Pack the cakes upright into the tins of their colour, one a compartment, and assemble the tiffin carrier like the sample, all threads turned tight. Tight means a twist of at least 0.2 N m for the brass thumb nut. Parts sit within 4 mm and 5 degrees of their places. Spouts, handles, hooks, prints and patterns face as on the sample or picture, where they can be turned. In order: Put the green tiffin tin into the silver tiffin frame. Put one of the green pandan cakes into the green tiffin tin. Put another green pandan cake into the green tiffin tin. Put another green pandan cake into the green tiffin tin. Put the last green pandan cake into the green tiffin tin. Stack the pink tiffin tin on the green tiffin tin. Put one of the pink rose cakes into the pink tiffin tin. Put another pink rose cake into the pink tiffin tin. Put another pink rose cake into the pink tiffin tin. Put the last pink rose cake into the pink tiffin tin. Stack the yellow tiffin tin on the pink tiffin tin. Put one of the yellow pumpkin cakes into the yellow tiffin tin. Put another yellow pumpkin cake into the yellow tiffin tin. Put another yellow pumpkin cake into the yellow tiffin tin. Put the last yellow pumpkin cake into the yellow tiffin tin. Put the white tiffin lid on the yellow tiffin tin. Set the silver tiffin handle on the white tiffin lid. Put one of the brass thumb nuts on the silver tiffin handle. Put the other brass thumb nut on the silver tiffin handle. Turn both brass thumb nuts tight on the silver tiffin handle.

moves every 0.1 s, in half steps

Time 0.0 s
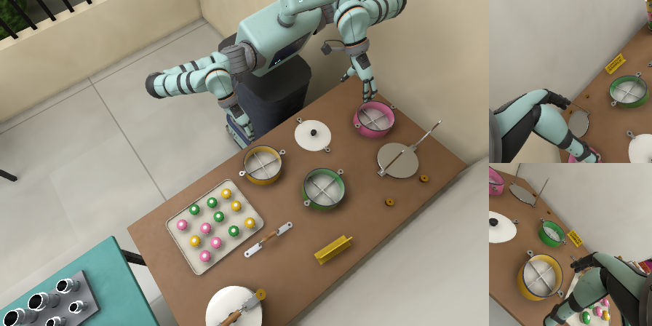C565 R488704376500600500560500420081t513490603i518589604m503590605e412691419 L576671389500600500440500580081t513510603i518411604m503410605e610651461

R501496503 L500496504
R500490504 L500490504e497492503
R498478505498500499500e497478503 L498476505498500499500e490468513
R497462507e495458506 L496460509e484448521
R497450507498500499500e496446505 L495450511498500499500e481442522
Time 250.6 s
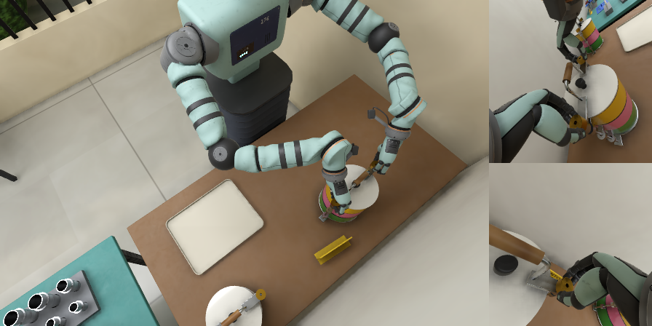C565 R559703310500600500524500403019t512523604i519555606m503554604e479668335 L594702339500600500524500597018t514479605i518447606m503449606e603663434

R499496503500522500500t503511497i499491497m500498499 Lt500488497i499511496m500501499
Rt501504499i499497499m500499500 Lt500496499i500504499m500500499
R498496501500502500500t500499500i500501500m500501500 Lt500501500i501500500m500499500
Rt500499500i500501500m500502500 Lt500501500i501499500m500498500
Rt501498500i500502500m500502500 Lt500502500i500498500m500498500
Rt501498500i500502500m500503500 Lt500502500i500498500m500497500
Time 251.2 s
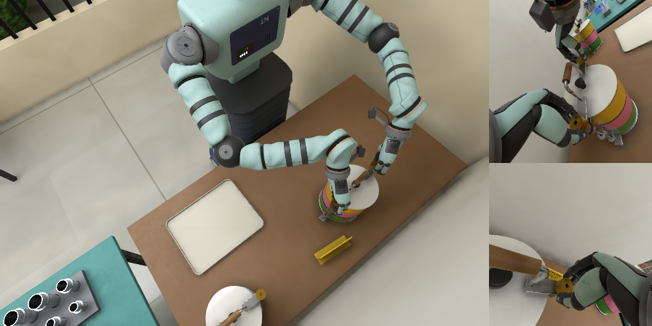C565 R559703309500600500514500401023t511521604i519556606m503556605e481668337 L594703339500600500524500597022t514481605i518445606m503447606e603664434

Rt501495500i500507500m500505500 Lt500505500i500493500m500493500
Ri500506499m500505500 L497496502m500491500
Rt501498500i499504499 Lt499501500
Ri499501499
R498498501500498500500 L499496503500498500500m500499500
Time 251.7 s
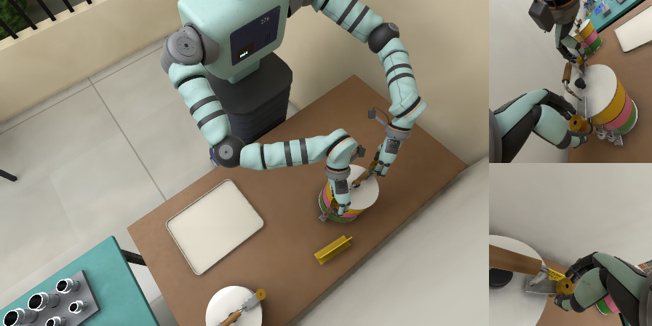C565 R559703310500600500514500401032t512517604i518563605m503561605e481668337 L594703339500600500524500597034t513484605i518438606m503438606e603664434

R499498503500480500500i500499500 L498496504500482500500
R498496504500460500500 L497498502500460500500t500499500
R497496502499440498500 L497498502500438500500
R496496500499424498500 L495496503500424500500
R496496500502416499500 L495494503500418500500
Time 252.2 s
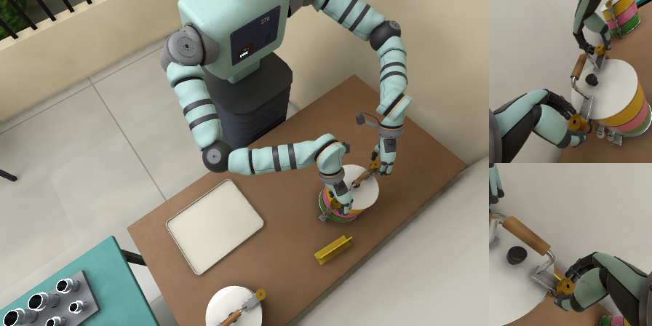C565 R559703310500600499555500416032t512517604i518562605m503561605e472668333 L594703340500600500480500598033t513483605i518438606m503438606e604663435

R497496502502414499500 L495496503500414500500
R498496501500416500500 L497498502500414500500
R497498499500416500500 L498496501500416500500
R498496501502414499500 L498498501500414500500
R497496502502420499500t500503500i500498500m500498500 L498498501500420500500t500497500i499505500m500504500
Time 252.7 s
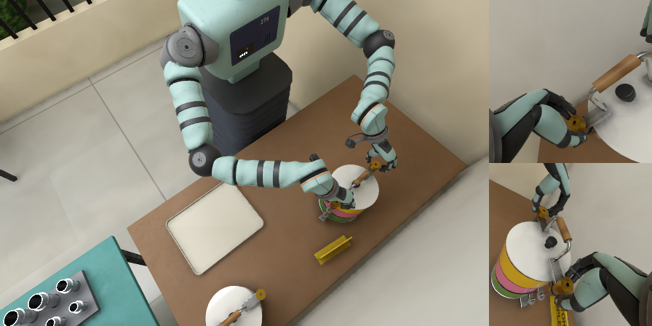C565 R559703310499600500599501483032t512517604i518562605m503561605e465666330 L594702339500600499415500552033t513483605i518438606m503438606e596663424

R498496501501446497500t500505500i500496500m500496500 L498498501502446499500t500494500i499507500m500506500
R499496503499474498500i500496500 L498498504502474499500i500507500m500506500
R500496504500490500500t500504500i500496500m500496500 L498496504500490500500t500495500i500507500m500506500
Rt500504500i500496500m500496500 Lt500500499i500502499m500506499
Rt500504500i500496500m500496500 Lt500498499i500504499m500502499
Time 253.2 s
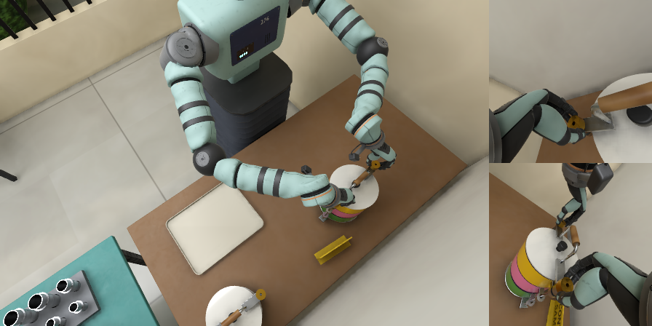C565 R559703310500600501599500510022t513522605i518557605m503556605e468666330 L594702339500600499404500528022t513479605i518444606m503445606e591663419

R498496504498504501500t500499500i500501500m500496500 L498498504500502500500t500492498i500507498m501502499
R498496504498520501500m500498501 L498496504500518500500t501486497i499511497m501503498
R498496501500538500500t501507499i499496499m500499500 L498496504500540500500t501488497i499509497
R499496503500560500500t501512497i499492498m501498498 L498496504500562500500i499509497
R498498504500578500500t501513497i500492498m501497498 L499496506500578500500i500510497
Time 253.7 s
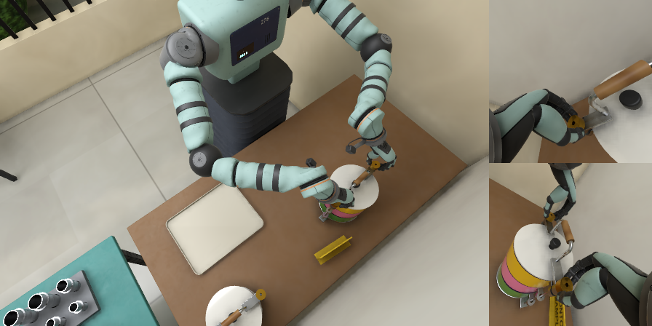C565 R559703310500600500598500481020t512523605i518556605m503555605e465665329 L594703339500600500416500554020t513477604i518445606m503445605e596663424

R500496504500584500500 L499496506500584500500m500504499
R502496503500584500500t503512497i500491498m500496499 L500496504500584500500t500488497i499512497m500505499
R501496502499584498500t503514496m500495498 L500496504498584501500t500486496i499513496m500505498
R501496502500586500500t504515496i499491498 L500496504498584501500
R501496502500586500500 L500496504501584502500
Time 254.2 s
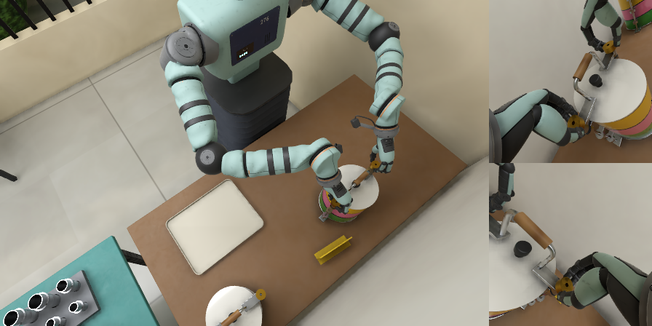C565 R559703309500600501554500416019t511523604i518555605m504554605e471665331 L593703340501600500482501598019t513477604i518445606m503445605e604663436

R501496502498580501500m500497499 L502496503501580502500
R499496503498554501500 L501496502498554501500
R499496503500528500500 L501496502498526501500
L498496501500510500500
hold
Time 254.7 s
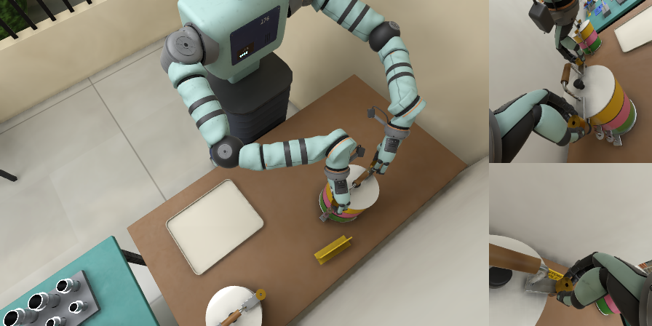C565 R559703310501600500514500401019t512523605i518555605m503554605e480666336 L594703340500600499525501597019t514477604i519445606m503446605e604663435

hold
Re506506506
R499496503e510530520
Re518552536
Re522558545 L499496503
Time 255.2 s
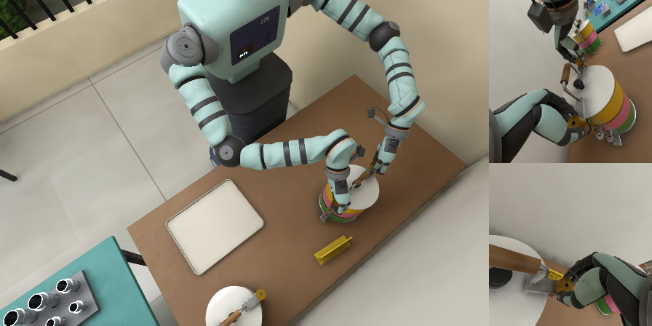C565 R559703309501600500514500401019t512523605i518555605m503554605e482673340 L594703340500600499524501597019t514477604i519445606m503446605e604663435

Re527552549
Re528546551
R499498503498500501500e532538553
Re527528547
hold
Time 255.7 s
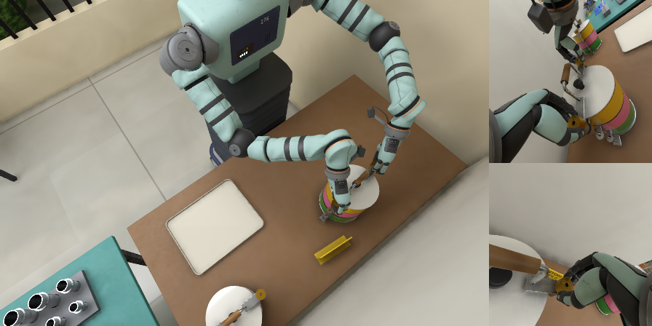C565 R559703309501600500514500401019t512523605i518555605m503554605e488685353 L594703340500600499524501597019t514477604i519445606m503446605e604663435

hold
Rt504514496i499491497m500497499 Lm501504499
Rt502507499i500496499m500499500 Lt500493499i499506499m500502500
Rt499500500i501500500m500501500 Lt500501500i500499500m499500500
Rt500499500i500501500 Lm500499500
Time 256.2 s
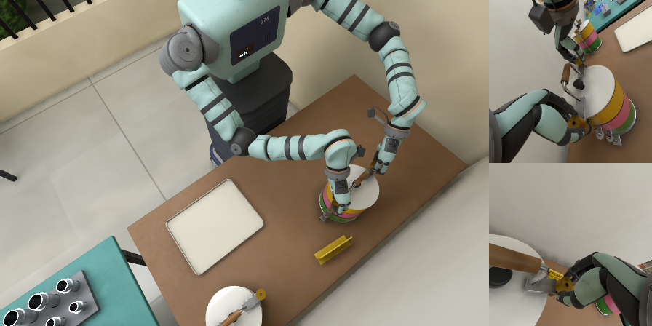C565 R559703309500600500514500401022t511522605i519557606m503555605e489685354 L594703340500600499524501597022t514479605i519443606m503445605e604663435

Rt500498500i500502500m500502500 Lt500501500i500499500m500498500
Rt500498500i499502500m500502500 Lt500502500i500498500m500498500
Rt500497500i500503500m500503500 Lt500503500i500497500m500497500
R497496502t501496500i500504500m500505500 Lt499505500i500494499m500495500
Lt499503500i499496499
Rm500503500
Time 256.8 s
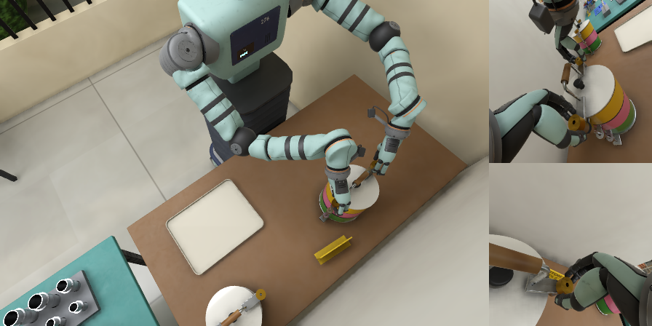C565 R559703310500600500514500401032t512517605i518562606m503561605e489685354 L594703340500600499524501597032t513483605i518438605m503439605e604663435

Lm501499500
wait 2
R498498501500488500500i499500500 L498496501500488500500
R498498501500468500500e467490464 L498496501500470500500
R497498502501448502500e448486448 L496496500500448500500
R494498502501428502500 L494496502500428500500
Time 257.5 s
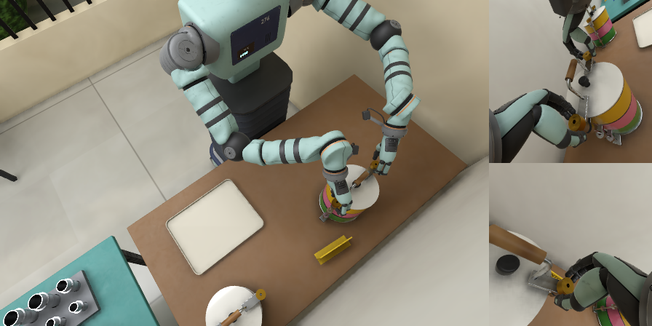C565 R560703310499600500536500407032t512517605i517562606m503561605e482684348 L594703340500600500502500600032t513483605i518438605m504439605e605662436

R494498502502418499500 L496496500500418500500
R497496502502414499500 L497496499500416500500
R497496502502414499500 L497498499500416500500
R496496500502414499500 L498498501500414500500
R497496499502414499500 L498498501500414500500
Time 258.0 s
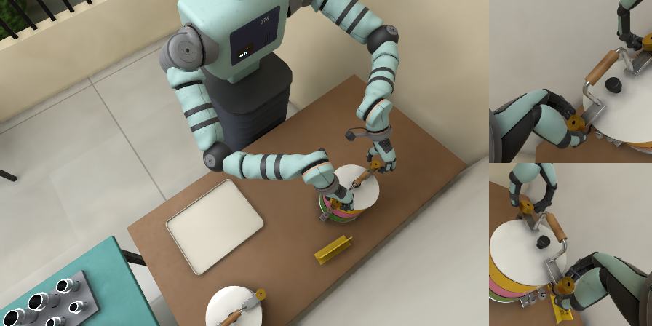C565 R559703310499600500592501462032t512517605i517562606m503561605e471681339 L594703340500600500429500570032t513483605i518438605m504439605e600662428

R498496501502416499500t500502500i500499500 L498496501500416500500t500499500m500501500
R498496501501434497500t500506500i500494500m500495500 L497498502500434500500t500495500i500504500m500505500
R498496501501464497500 L497496502502462499500
R498494504500486500500t500506500i500494500m500495500 L498496504502484499500t500495500i500504500m500505500
R499496506t500505500i500499500m500495500 Lt500496500i500504500
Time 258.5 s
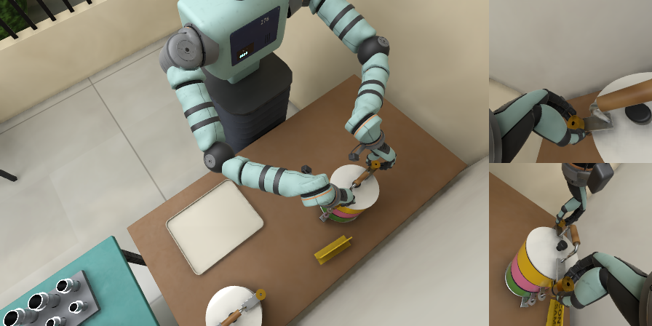C565 R559703310500600500599500510023t512522605i517558606m503557605e473676337 L594702339500600500404500528024t513479605i518441605m504443606e592662419

Rt500505500m501500500 Lt500496500i500504500m500500499
Rt501504499i500494499m500499500 Lt499501500i500504500
R497498502500512500500t501509497i500491498m500497499 L499498503500512500500t500496499i500502500m500503499
R499498503500530500500t502514495i500487496m500494497 L499498503500532500500t500491498i500505499m500506499
R499496503500552500500t502514495 L499498506500552500500t501489497i500505498
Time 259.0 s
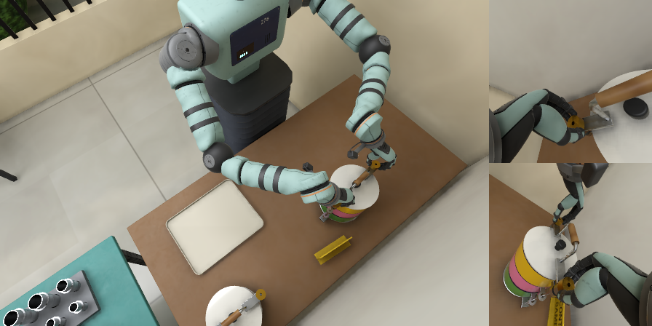C565 R559703310500600500600500499019t512525604i518556606m503557605e471677337 L594703339500600500408501539020t513477605i518444605m504444605e594662421

R498496501498572501500t502514496m500493498 L499498506500572500500t500489497i500505498e541496545
R498496501498582501500e504520514 L499496503500582500500t499489496i499506498m500505498
R498496501500584500500 L500496504500584500500t498488496i499507498m500506498
R498496501500586500500 L500496504501586502500t498487496
R497496499498586501500 L501496502499586503500
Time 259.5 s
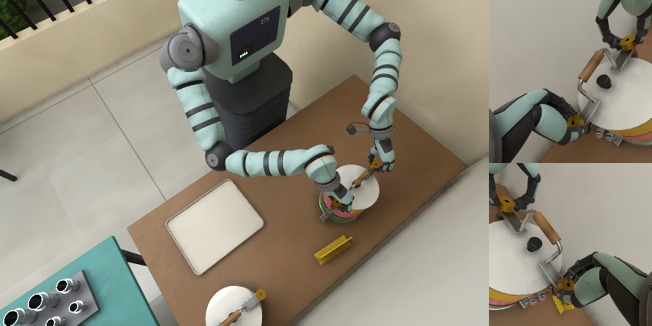C565 R559703310500600501572501430018t513525604i519556605m503556605e473682341 L593703340500600501460500592018t515475604i517445605m503445605e603661433

R497496499498584501500 L502496503498586501500
R498496501500584500500t499510497i499492498m501496498 L501496502500584500500
R497496502499566498500e549490525 L501496502498566501500
R496496500497536499500m501497499 L501496502498536501500t497489496
R496496500498516501500t500505499i499496499m500498500e511488498 L498496501500516500500t498495498i500503499m500503499
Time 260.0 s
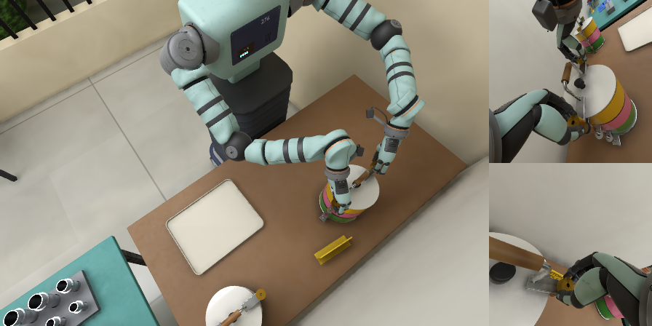C565 R560703310500600500516500401019t513523604i519555605m504556605e485682349 L594703340500600500522501597018t515475604i517444605m503445605e604662435

Rt501501500i500501500m499500500 Lt500501500i499500500m500501500
Rt501500500i500501500m499501500 L498496501500500500500i500499500m500499500
Rt501499500i500502500m500502500 Lt500501500i500498500m500498500
Rt500499500i500502500m500503500 Lt500502500i500498500m500497500
Rt500497500i500503500m500504500 Lt500503500i500497500m500496500
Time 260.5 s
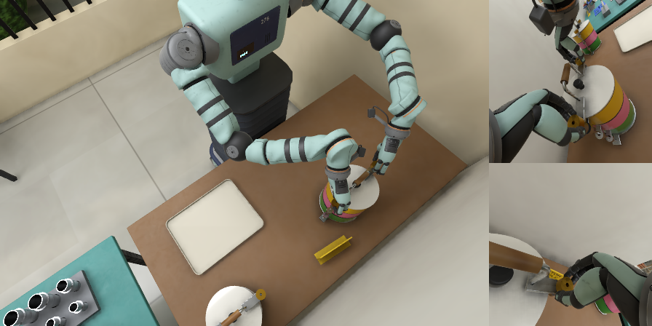C565 R559703310500600500513500401024t514521605i519558606m503558605e486681348 L594703340500600499525501597023t516478604i517442605m503442605e604662435

Rt499494500i500505500m500504500 Lt500504500i500497500
Rt499495500i499503500 Lt499503500m500497500
Rt499497500 Lt498503500
Rt499500500
R498496501500488500500 L497496502500488500500
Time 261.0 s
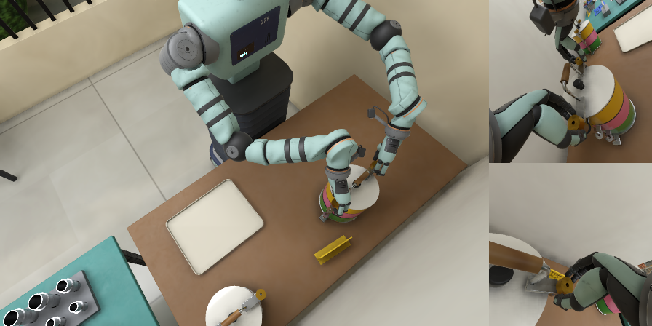C565 R559703310500600500514500401033t513516605i518562606m503562605e486681348 L594703340500600500525500597031t514482604i517439605m503438605e604662435

R498496501500468500500 L498496501500470500500t499501501m501500500
R497498502502446499500 L498496501500448500500i500499501
R495498503502428499500 L497496502500428500500t499501500i500499500
R497496502502418499500 L496496500500418500500
R496496500502416499500 L494496499500416500500
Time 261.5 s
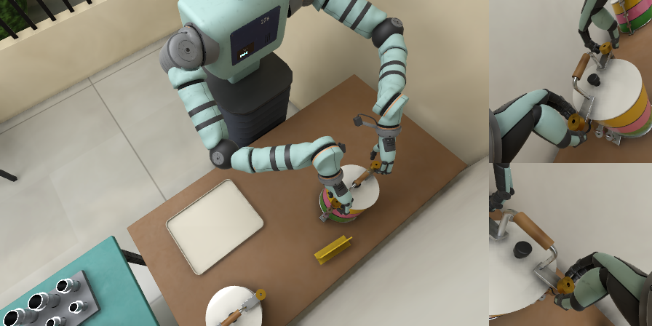C565 R559703310499600500563501423032t513517605i518562606m503562605e474681340 L594703340500600500471500596032t513483604i517438605m504438605e605660435

R496496500502416499500 L497498499500414500500
R498496501502414499500 L498498501500414500500
R498494501501414497500 L498496501500414500500
R498494501501416497500t500502500i500499500m500499500 L498496501502414499500i500499500m500501500
R498496501502436499500t500506500i500494500m500495500 L497496502502434499500t500495500i500504500m500505500
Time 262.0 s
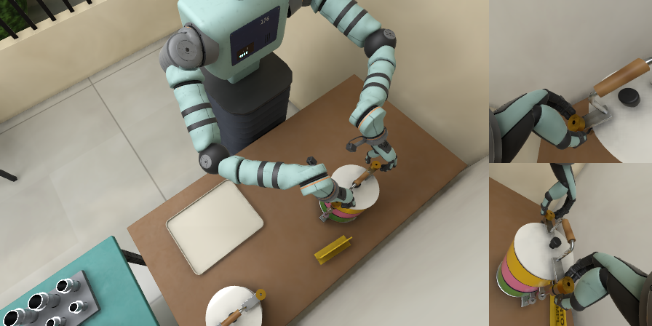C565 R559703310499600500600500493032t513517605i518561606m503562605e470676336 L594703339500600499410500544033t513484604i517438605m504438605e596660422

R499496503502464499500t500506500 L497498502500464500500m500505500
R499496503500484500500t500506500i500494500m500494500 L498498504500486500500m500505500
Rt500505500i500500499m500494500 Lt500496500i500504500m500506499
Rt500501499i500497499m501499499 Lt500496500i500504500m500501499
Rt500507498i500494499m501499499 Li500499500
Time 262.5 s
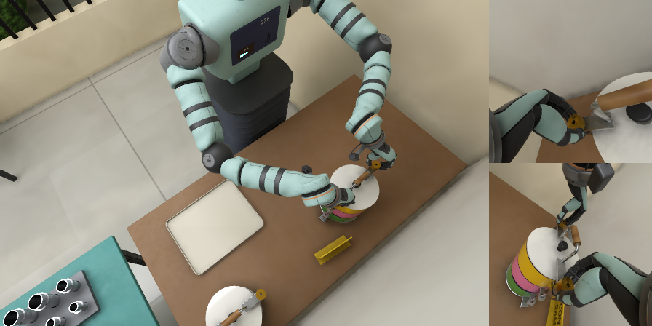C565 R559703310500600500599500510022t513523605i518557605m503556606e472674335 L594703339500600499404500528022t513478604i517443605m504444606e592660419

R497496502500512500500t501511496i500491498m501497498 L498496504500512500500i500501499m500502499
R498496504500530500500 L498496504500530500500t500494498i500505499m500505499
R499496503498552501500t501510497i499491498m500495498 L498498504500552500500t500489497i500509498m500507498
R499496503498572501500t501512497 L499498503500572500500
R499496503500582500500i499490497 L498496504500582500500t500489497
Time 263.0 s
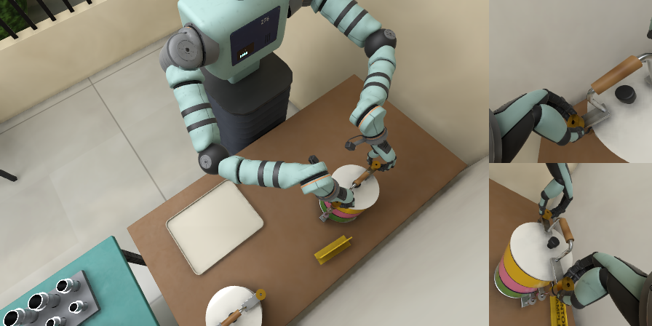C565 R559703310499600500596501473019t513524604i518556606m504556605e468676335 L594703339500600500421500562019t514476604i518444605m503444605e599661426

R498496501499586498500t502514496m500494498e517516515 L498496504500584500500t500488496i500508498
R498496501499586498500 L499498503500584500500
R498496501500586500500m500495498 L499496503498586501500m500506498
R498496501500584500500 L499496503498586501500
R497496499500584500500 L499496503500584500500
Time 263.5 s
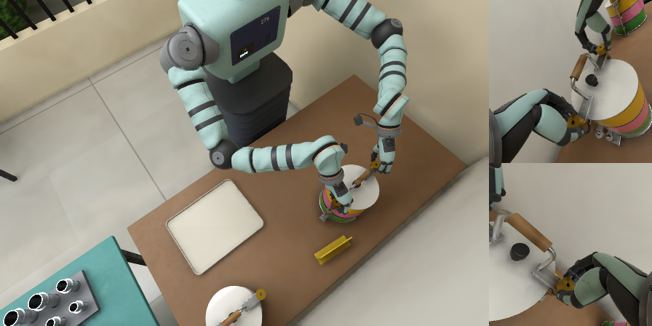C565 R559703310500600500546501411019t513524604i519555605m503556605e477680342 L594703340500600500492500600019t514476604i518444605m503445605e605661436

R497496499500566500500 L498496501500566500500
R497496502498536501500 L498496501498536501500
R496496500498514501500 L498496501498514501500
hold
R496496500499502498500
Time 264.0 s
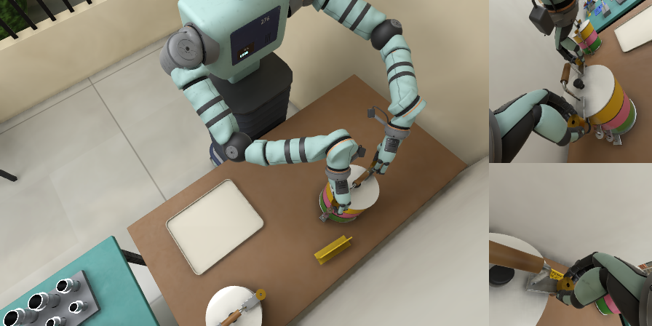C565 R560703310499600500514500401019t514524604i519555605m503555605e485680347 L594703340500600499524501597019t514476604i518444605m503445605e605661435

Lt498490498i499506499m501504499
Rm500496499 Lt498493498i499504499
Rt500507498i499496499m500498499 Lt499496499i500502499m500502499
Rt500499500i500501500m500500499 Lt500500499i501500500m499500500
Rm500501500 Lt500501500i500499500m499499500
Rt500499500i500501500m500502500 Lt500501500i500499500m500498500
R497496502t500498500i500502500m500503500 Lt500502500i500498500m500498500
Rt500497500i500503500m500504500 Lt500503500i500497500m500497500
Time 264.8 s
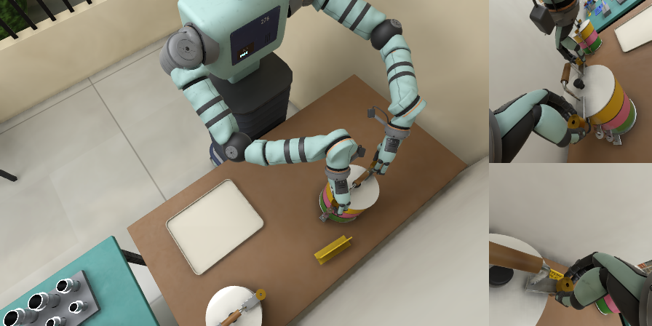C565 R559703310500600500514500401025t514521605i519558605m503558605e485681347 L594703340500600499524501597024t514479604i518442605m503442605e605661435

Rt500495500i500505500 Lt500503500i500497500m500497500
Rt499496500m500503501 Lt499503500m500497500
Ri499502500
Li499499500
R498496501500488500500 L497496502502488499500m501499500
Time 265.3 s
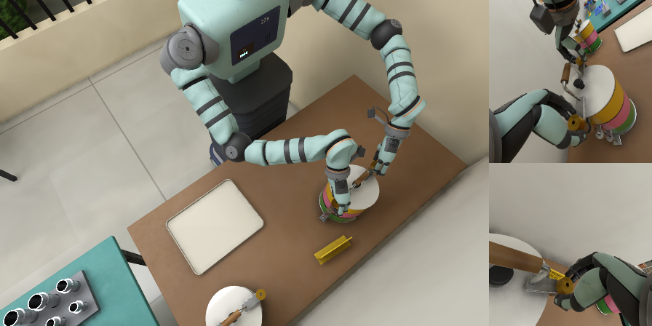C565 R559703310500600500515500401033t513517605i518562605m503562605e485681347 L594703340500600499523501597031t514482604i518439605m503439605e605661435

R498496501500468500500 L497496502502470499500t499501500
R497498502500446500500 L496496500500448500500
R495498503500428500500 L496496500500428500500
R497496502502418499500 L496496500500418500500
R496496500502416499500 L497498499498416501500
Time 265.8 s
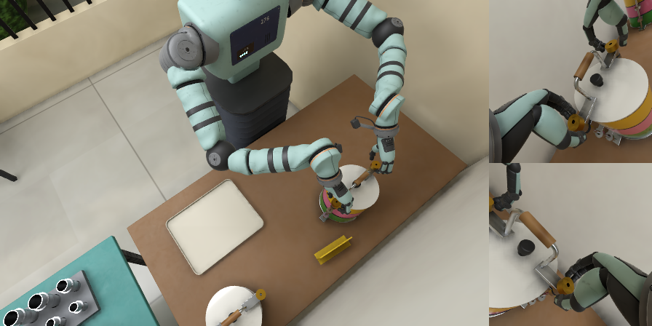C565 R559703310499600500569500428033t513517605i518562605m503562606e474680339 L594703340500600500463500593032t513483604i517439605m504438605e605659435

R496496500502416499500 L497498499500416500500
R498496501502414499500 L498496501500414500500
R498496501502414499500 L498496501500414500500
R497496502502416499500t500501500i500499500m500499500 L498496501500416500500m500501500
R498496501502434499500t500506500i500495500m500494500 L498498501502434499500t500496501i500504501m500505500
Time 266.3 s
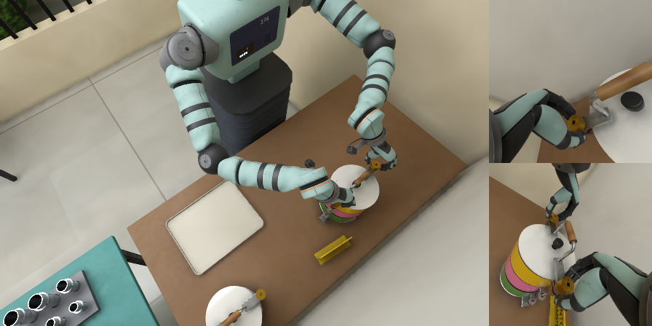C565 R559703310500600500600500499032t513517605i518561605m503561606e469675335 L594703339500600499408500539031t513483604i517439605m504439605e596660422

R499496503500464500500i500495500 L497498502502464499500
R500496504499484498500t500505500i500495500m500494500 L498498504500484500500t500496500i500505500m500505500
Rt500504500i500501500m500499500 Lt500495500i500507500m500505500
R498496504t500504500i500501500 Lt500495500i500507500m499500500
Rt500502499i500496499m500497499 Lt500499499i500502499m500501499
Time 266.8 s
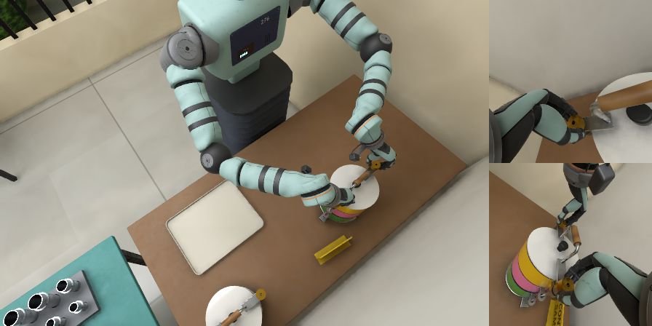C565 R559703310500600500599500511022t513523605i518559606m503557606e471673335 L594703339500600499404500528022t513478605i518444607m503443606e593659419

R497496502500514500500t501507498i500492498m500494498 L498496504500512500500t500494498i500506498m500503499
R499496503500532500500t501512496i500489497m501492497 L498496504500532500500t500489496i500509496m500505498
R499496503500552500500t501513496i499490497 L498496504500554500500t500490498i500508498
R497496502500572500500i499491498 L498496504500572500500t500490498i499509498e538496545
R498496501500582500500t501513496 L498496504500582500500t500488497i499509497m500504499
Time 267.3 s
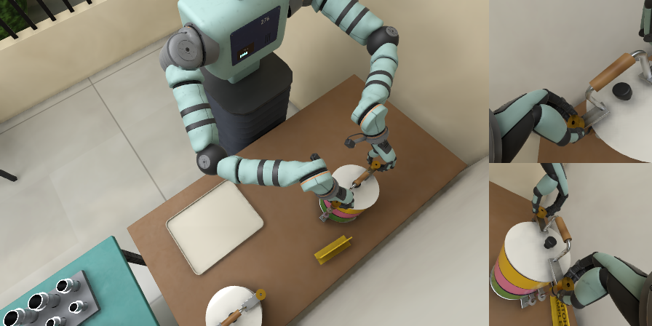C565 R559703310500600500594500465019t513524604i518556605m504556605e468675335 L594703339500600500427500568020t513477604i518445606m503445605e599659426

R498496501498584501500 L499496506500584500500t500487497i499511497m500505499
R498496501498586501500e533514519 L499496506500584500500t500486496
R498496501500586500500 L499496503500586500500i500512496
R498496501500584500500t500508498i499494498m500495498 L499496503500586500500
R498496501500584500500 L499496503498584501500m501505498
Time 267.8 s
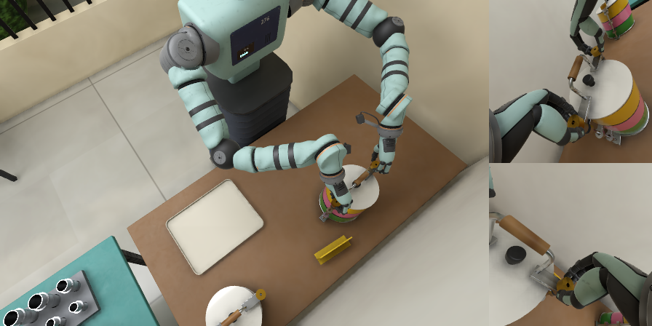C565 R560703310500600501538501408020t514523604i518556605m504556605e477679340 L594703340501600500500500600019t513477604i518445605m503445605e605659436

R497496502500566500500 L499496503499564503500
R497496502498536501500t500510498i500494499 L499496503498536501500t500487496i499510497
R497496502497516499500t500505499i500497499m500498499 L498496501500516500500t500494499i499505499m500502500
Rt501500500i500501500m500501500 Lt499500500i499500500m499500500
R496496500500500500500t500499500 Lt500501500i500499500m499499500
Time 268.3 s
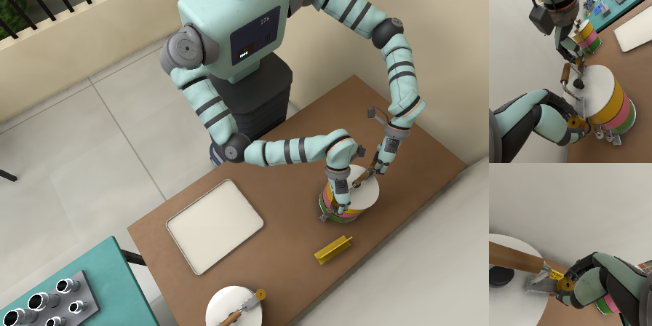C565 R559703310500600500514500401022t514523604i518557605m504557605e485679346 L594703340500600500525500597021t514478605i518444606m503445606e605660435

Rt500498500i500501500m500501500 Lt500501500i500499500m500498500
Rt500498500i500502500m500502500 Lt500502500i501498500m500497500
Rt500497500i500503500m500504500 Lt500503500i500497500m500496500
Rt500496500i500504500 L497496502t499505500i500495500m500495500
Ri500502500m500503500 Lt499503500
Rt499498500
hold
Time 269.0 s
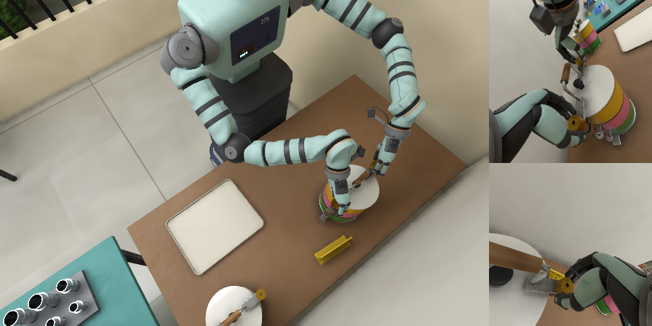C565 R559703310500600500514500401031t514518604i518561605m504561605e484679345 L594703340500600500524500597032t513483605i518438606m503438606e605660435

R499498503500488500500 L498498501500488500500m501500500
R499498503500468500500 L498498501500470500500
R497496502500448500500 L497496502500448500500
R494494502502428499500 L496496500500428500500
R494496502502418499500 L496496500500418500500
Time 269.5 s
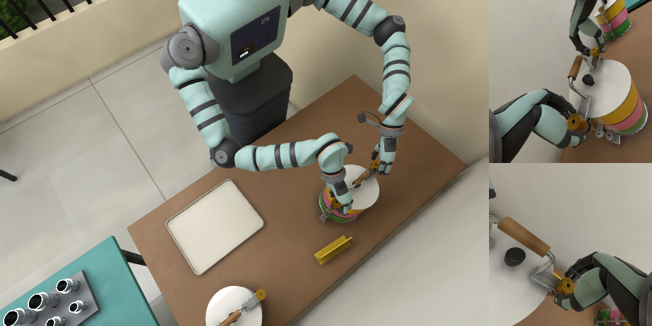C565 R560703310499600500550500413031t513517604i518561605m504562605e476679340 L594703340500600500486500599033t513483605i518438606m504438606e606658436

R496498500502416499500 L496496500500416500500
R497496499502414499500i500501500 L497496499500416500500
R498496501502414499500 L499496498500414500500
R498496501502416499500 L498498501500414500500
R498496501499416498500t500501500m500499500 L497498502500414500500t500499500i499503500m500501500
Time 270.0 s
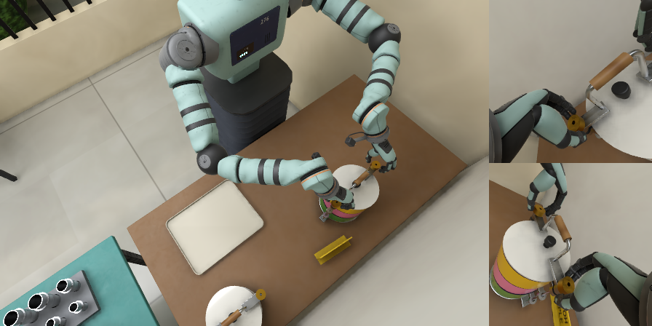C565 R559703310499600500597501477032t513517604i518562605m504562605e468675335 L594703339499600499419500558033t513483605i518438606m504438606e599658425

R498494501501434497500t500505500i500495500m500495500 L497496502502434499500t500494500i499507500m500506500
R499494503502464499500 L498496504502464499500
R498496504500484500500t500505500i500495500m500495500 L498498504500484500500t500495500i500507500m500506500
Rt500504500i500495500m500495500 Lt500495500i500503500m500506500
Rt500504500i499500500m500499500 Lt500499499i500504499m500502499
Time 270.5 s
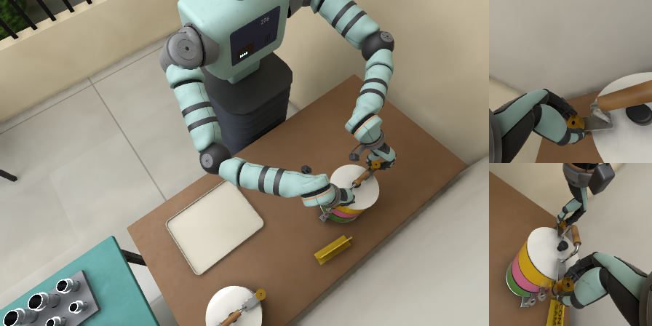C565 R559703310500600500599500511022t513523605i518558606m504557606e470673334 L594703339500600499404500528022t513478605i518444606m504444606e593657419

Rt499500500i500499500m500498499 L498496504t500493498i500507498m500502498
R497496502500512500500t500505499i499496499m500497499 L498496504500512500500t501487496i500511496m500504497
R498496501500532500500t501511497i500491498m500494498 L498496504500532500500t501485496i499512496m500505498
R498498501498554501500t502514496i499489497m500493498 L498496504500554500500
R499496503498572501500t501513496 L498496504500572500500
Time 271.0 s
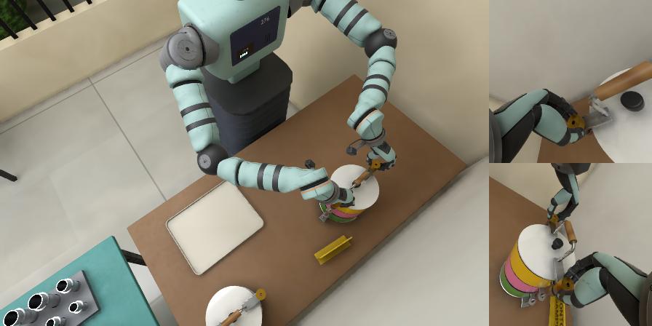C565 R559703310499600500599501487019t513524604i518556605m503556606e468674334 L594703339500600500413500549019t513477604i518445606m504445605e597658423

R499496503500582500500t501514496i499489497m500493498 L498496504500582500500
R498498501499584498500 L499496503500584500500
R498498501499584498500 L498496504500586500500
R498496501500586500500 L498496504498586501500
R498496501500586500500 L499496503498586501500
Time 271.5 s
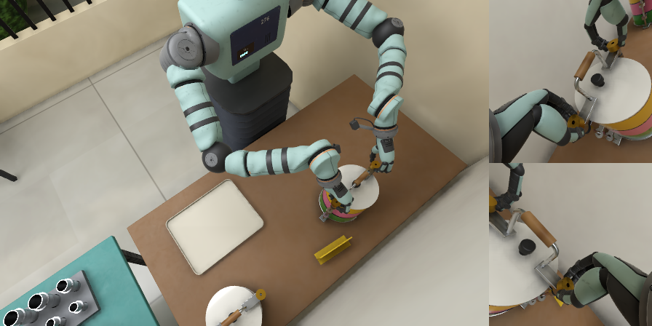C565 R559703310500600500559500420019t514524605i518556605m503555606e473676337 L594703340500600500475500597019t513477604i517445606m503445605e605659435

R498496501500584500500 L499496503500584500500
R497496502500566500500 L498496501500566500500
R497496502498536501500 L498496501498536501500
R496496500498514501500 L498496501498516501500
R496496500499504498500
